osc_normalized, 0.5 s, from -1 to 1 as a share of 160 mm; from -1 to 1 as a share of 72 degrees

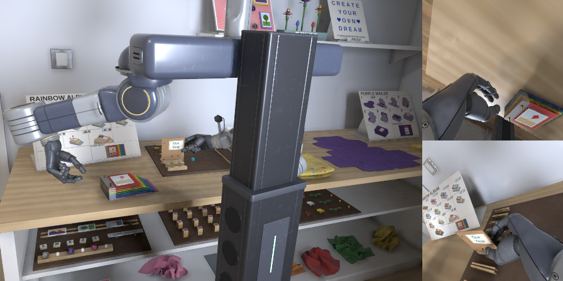R 567 -161 70, 18 89 -42, 98 -19 0, 18, tips 15 30 124, 24 63 125, 6 63 125, -10 40 66, -21 39 60. L 463 283 72, -53 -72 -45, -3 -51 86, 10, tips 15 -34 125, 23 -59 125, 6 -59 125, -10 -40 66, -22 -40 59. Base. Camera -657 515 556, 79 -53 -30, -54 -84 6

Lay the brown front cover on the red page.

[-0.004, 0.001, -0.003, 0.000, 0.000, 0.000, 0.83, 0.001, 0.031, 0.000, 0.000, -0.023, 0.002, 0.000, -0.036, 0.000, 0.000, 0.000, 0.000, 0.000, 0.000, 0.000, 0.000, 0.000, 0.000, 0.000, 0.000, 0.000, 0.79, 0.000, 0.000, 0.000, 0.000, 0.000, 0.000, 0.000, 0.000, 0.000, 0.000, 0.000, 0.000, 0.000, 0.000, 0.000, 0.000, 0.000, 0.000]
